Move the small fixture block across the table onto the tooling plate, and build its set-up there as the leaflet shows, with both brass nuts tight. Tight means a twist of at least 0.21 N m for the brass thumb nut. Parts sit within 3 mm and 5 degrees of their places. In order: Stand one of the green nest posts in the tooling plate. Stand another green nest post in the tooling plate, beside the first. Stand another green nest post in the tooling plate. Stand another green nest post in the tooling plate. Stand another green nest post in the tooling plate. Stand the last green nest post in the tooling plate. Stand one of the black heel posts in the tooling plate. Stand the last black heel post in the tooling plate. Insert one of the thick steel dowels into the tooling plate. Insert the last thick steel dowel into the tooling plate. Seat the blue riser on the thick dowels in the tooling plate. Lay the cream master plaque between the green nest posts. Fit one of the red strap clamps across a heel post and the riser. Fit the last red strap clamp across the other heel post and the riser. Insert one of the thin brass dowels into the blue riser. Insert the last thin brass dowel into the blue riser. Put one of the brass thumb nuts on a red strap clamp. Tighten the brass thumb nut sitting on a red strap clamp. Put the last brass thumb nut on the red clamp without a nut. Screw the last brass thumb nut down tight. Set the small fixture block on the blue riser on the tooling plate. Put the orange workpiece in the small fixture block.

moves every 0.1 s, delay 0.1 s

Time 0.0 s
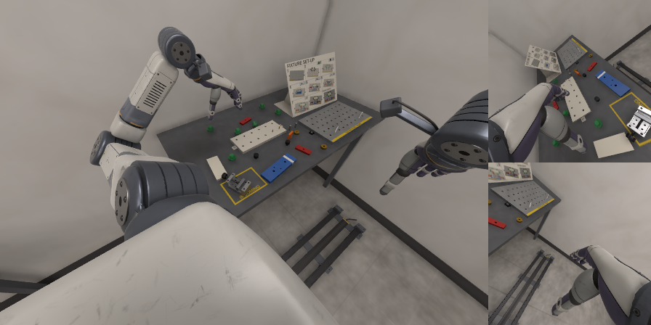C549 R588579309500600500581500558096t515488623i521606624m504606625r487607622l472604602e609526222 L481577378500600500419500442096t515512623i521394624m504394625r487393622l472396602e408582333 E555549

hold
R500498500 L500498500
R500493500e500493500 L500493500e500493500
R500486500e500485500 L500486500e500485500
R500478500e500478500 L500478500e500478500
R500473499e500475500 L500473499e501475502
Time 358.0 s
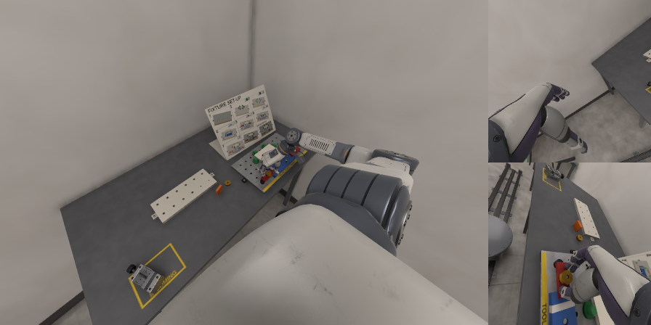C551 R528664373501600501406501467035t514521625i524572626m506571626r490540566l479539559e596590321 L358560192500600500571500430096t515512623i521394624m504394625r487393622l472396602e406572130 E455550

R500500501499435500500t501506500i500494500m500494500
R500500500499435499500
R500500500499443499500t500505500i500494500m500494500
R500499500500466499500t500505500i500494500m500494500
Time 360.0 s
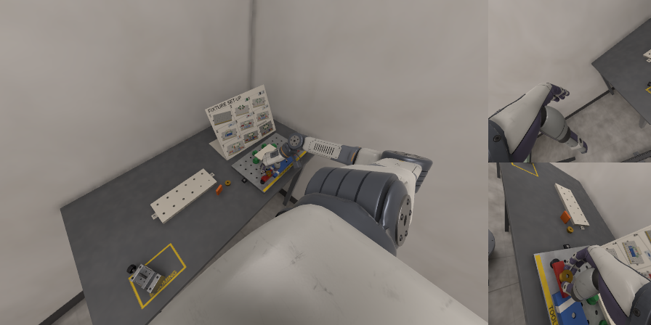C551 R529665373502600500401502512019t514530624i524566625m505564625r490542557l478541552e601587318 L358560192500600500571500430096t515512623i521394624m504394625r487393622l472396602e406572130 E455550

R501501498500547501500e501539449
R500502498500548501500e488554444
R500501498501550500500
R500501499501545500500
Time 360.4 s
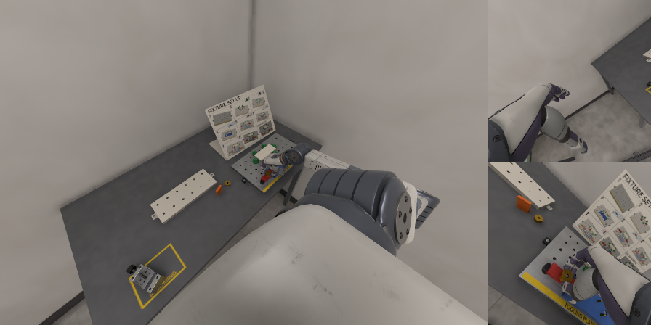C551 R528665373500600499422501562019t515531623i524566625m505563625r490542556l478542551e602599300 L358560192500600500571500430096t515512623i521394624m504394625r487393622l472396602e406573130 E455550

R500501499501528500500
hold
R500501500
hold
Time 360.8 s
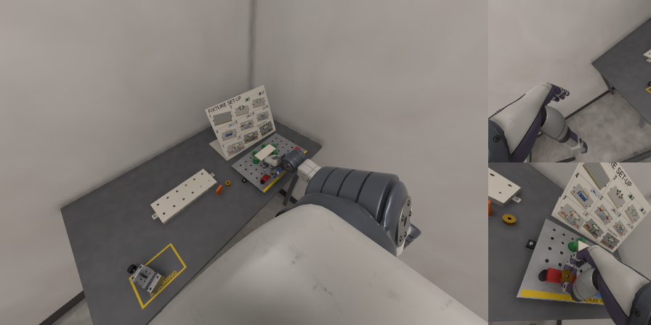C551 R529665373500600501453500588019t515531623i524566626m505563625r490542556l478542551e594613288 L358560192500600500571500430096t515512623i521394624m504394625r487393622l472396602e406573130 E455550

hold
hold
R500501500499513500500
R500501500499525500500
R500501500500528500500
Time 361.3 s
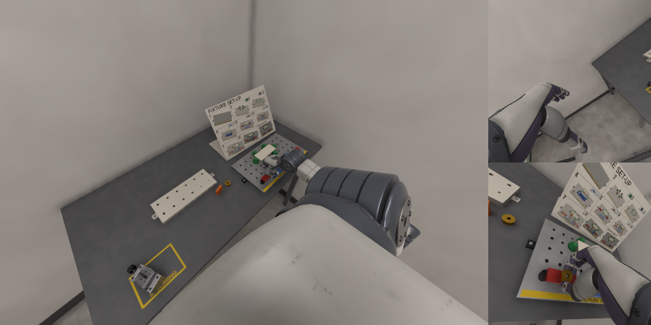C551 R529665373500600500457500590019t515530624i524566625m505563625r490542556l478542551e592614287 L358560192500600500571500430096t515512623i521394624m504394625r487393622l472396602e406573130 E455550

R500501500500522500500
R500501500500512500500
R500501500500505500500
hold
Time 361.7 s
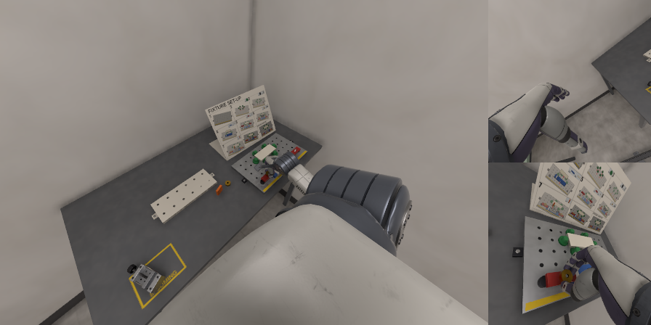C551 R529665373500600500485500599019t515530624i524566625m505563625r490542556l478542551e582623282 L358560192500600500571500430096t515512623i521394624m504394625r487393622l472396602e406573130 E455550

hold
Rt505532486i497479492m500486494r500501500
hold
hold
R500501500500513500500
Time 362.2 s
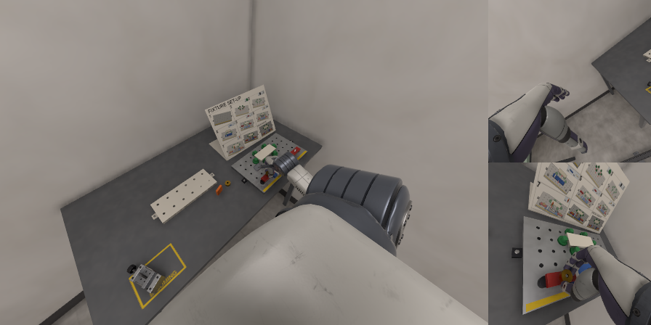C551 R529665373500600500486500599019t515530624i524566625m506563625r490543556l478542551e581623282 L358560192500600500571500430096t515512623i521394624m504394625r487393622l472396602e406573130 E455550

R500501500500525500500
R499501500500528500500
R499501501500521499500
R500501501500512499500
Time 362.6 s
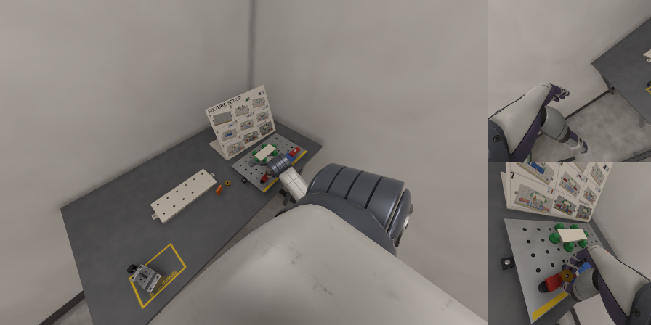C551 R529665373500600501514500599019t514530624i524565625m506564625r490543556l478542551e572629279 L358560192500600500571500430096t515512623i521394624m504394625r487393622l472396602e406573130 E455550

hold
hold
hold
R501501501500509500500t508532486
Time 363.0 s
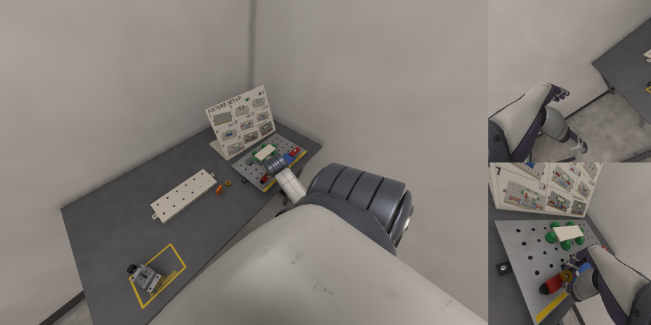C551 R528665373500600501520499598019t514530624i524565625m506564625r490543556l478542551e567631279 L358560192500600500571500430096t515512623i521394624m504394625r487393622l472396602e406573130 E455550

R501501501500517500500
R500501501500519500500
R500501501500514500500
R500501501500508500500
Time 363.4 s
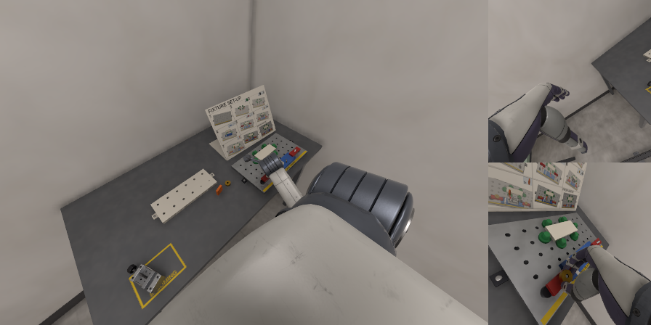C551 R528665373500600500536499593019t514530624i524565625m506563625r490543556l478542551e561634279 L358560192500600500571500430096t515512623i521394624m504394625r487393622l472396602e406573130 E455550

R501501501
hold
hold
R501501501500513500500e499501511
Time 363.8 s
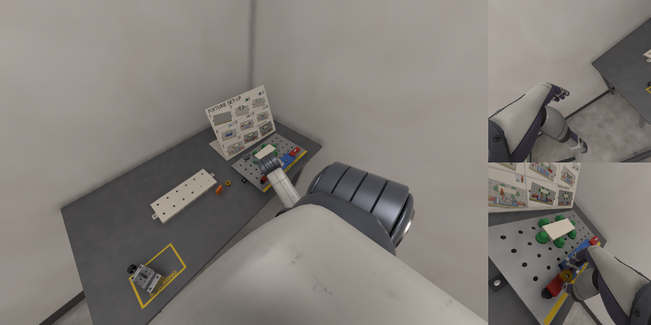C551 R528665373500600500542499591019t514530624i524565625m506563625r490543556l478542551e558634279 L358560192500600500571500430096t515512623i521394624m504394625r487393622l472396602e406573130 E455550

R501501501500525500500t509533486e493502519
R500501501500528500500e491502521
R501501501500522500500
R501501501500513500500
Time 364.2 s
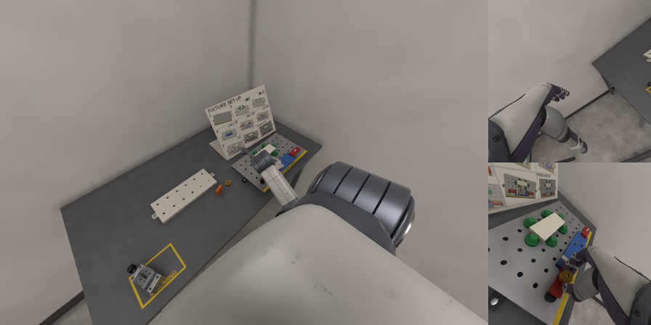C551 R528665373500600501565499576019t512530624i524564625m506564625r490543556l478542551e557635284 L358560192500600500571500430096t515512623i521394624m504394625r487393622l472396602e406572130 E455550

Rt512534485
hold
hold
R501501500499509500500
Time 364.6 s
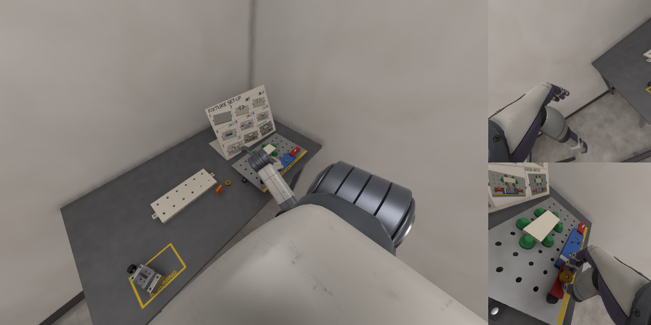C551 R528665373500600501571499571019t512530624i524564625m506564625r490543556l478542551e554635285 L358560192500600500571500430096t515512623i521394624m504394625r487393622l472396602e406572130 E455550

R501501500499517500500
R501501501500519500500t514534485
R501501500500514500500
R501501500500508500500
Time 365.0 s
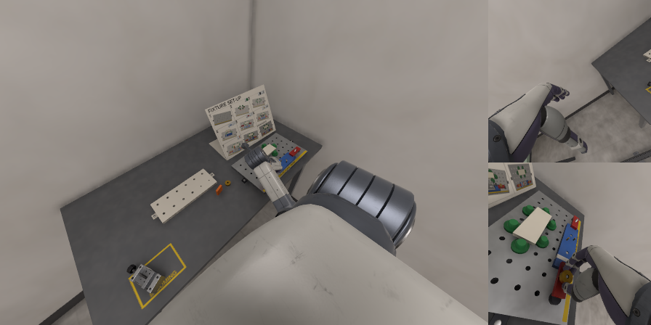C551 R528665373500600500581500559019t512530624i524564625m506564625r490543556l478542551e548636287 L358560192500600500571500430096t515512623i521394624m504394625r487393622l472396602e406572130 E455550

hold
hold
Rt516535484i496481492
hold
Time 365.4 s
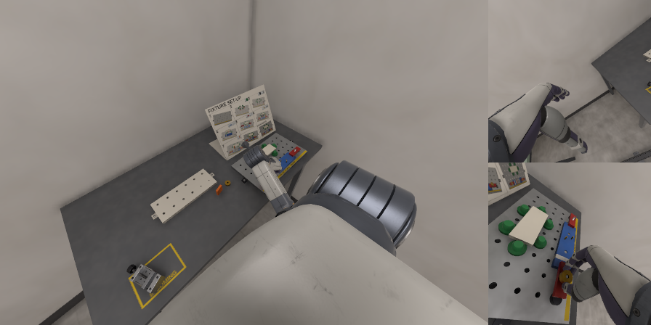C551 R528665373500600500584500554019t512530624i525564625m506564625r490543556l478542551e546636287 L358560192500600500571500430096t515512623i521394624m504394625r487393622l472396602e406572130 E455550

hold
R501500501500500500500t509518494i498490497m499492497
R501499501500499500500t499500500i501500500m500499500e505499502
R501498500500498500500t500498500i500502500m500502500
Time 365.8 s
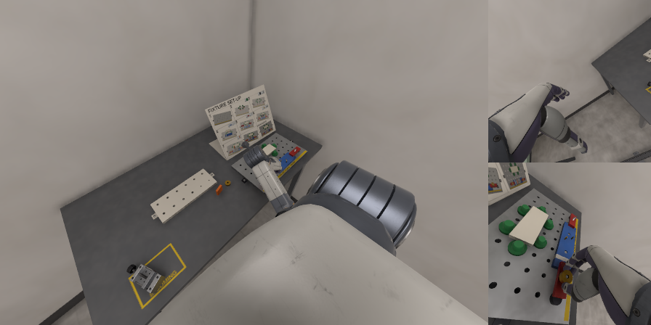C551 R528665373500600500584500554020t512529624i525564625m506564625r490543556l478542551e546636287 L358560192500600500571500430096t515512623i521394624m504394625r487393622l472396602e406572130 E455550

R501498500500493500500t500497500i500505500m500505500
R501498500500475500500t502495500i500507500m500507500r500499502l500499501
R501499500500455500500t503495500i499505500m500505500r500500504l501497503e556487487
R501499500500442500500t503497500r500499503l500498504
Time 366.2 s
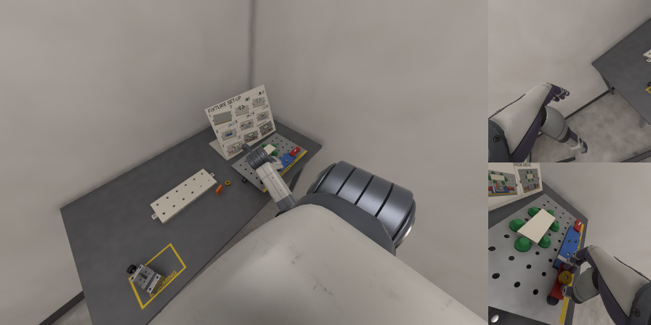C551 R529664373500600500570500571031t512524624i525570625m506570625r490542557l478541551e551636286 L358560192500600500571500430096t515512623i521394624m504394625r487393622l472396602e406572130 E455550

R501500499500439500500t502500500r500498506l500500505
R500500500500438501500l500499505e579456504
R499501500500438501500t500505500i500496500m500496500r500499506l501499505
R499500500500437501500
